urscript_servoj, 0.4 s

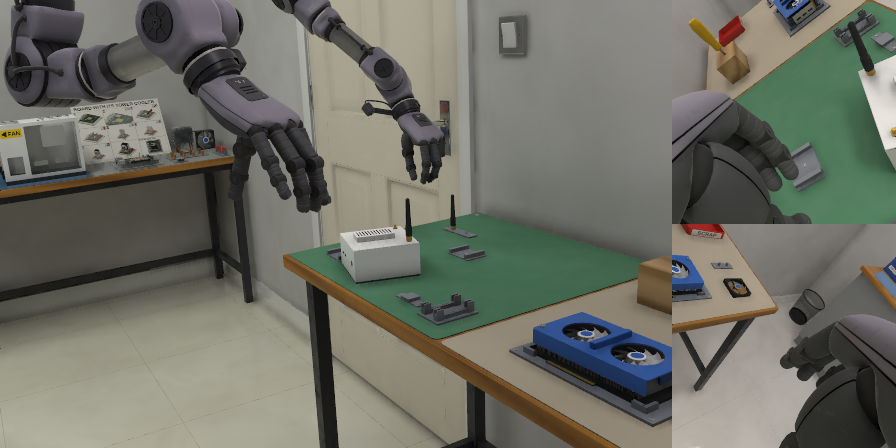R joints -14 8 119 5 -68 4, 400 -300 303, 0 0 -100, 100 0 0, 96, tips 15 -12 123, 26 105 124, 5 106 125, -16 106 122, -40 102 103. L joints -41 45 97 74 -23 -47, 214 457 159, -1 0 -100, -90 44 1, 27, tips 15 -26 124, 22 -68 125, 5 -68 125, -11 -40 66, -27 -38 59. Torso joints 764. Base. Camera 885 -922 475, -53 81 -26, 85 53 -7
servoj([-0.2470, 0.1361, 2.0774, 0.0939, -1.1810, 0.0707]) # right
rq_move(0) # right
set_thumb([0.015, -0.012, 0.123]) # right
set_index([0.026, 0.105, 0.124]) # right
set_middle([0.005, 0.106, 0.125]) # right
set_ring([-0.016, 0.106, 0.122]) # right
set_little([-0.040, 0.102, 0.103]) # right
servoj([-0.7110, 0.7872, 1.6895, 1.2918, -0.3943, -0.8167]) # left
rq_move(184) # left
set_thumb([0.015, -0.026, 0.124]) # left
set_index([0.022, -0.068, 0.125]) # left
set_middle([0.005, -0.068, 0.125]) # left
set_ring([-0.011, -0.040, 0.066]) # left
set_little([-0.027, -0.038, 0.059]) # left
set_torso([0.764])
set_base([0.000, 0.000, 0.0000])

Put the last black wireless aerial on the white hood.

servoj([-0.2466, 0.1342, 2.0771, 0.0923, -1.1810, 0.0696]) # right
servoj([-0.6892, 0.6107, 1.5726, 0.3671, -0.2540, 0.3053]) # left
set_thumb([0.016, -0.026, 0.124]) # left
set_ring([-0.012, -0.040, 0.066]) # left
set_base([0.000, 0.000, 0.0002])
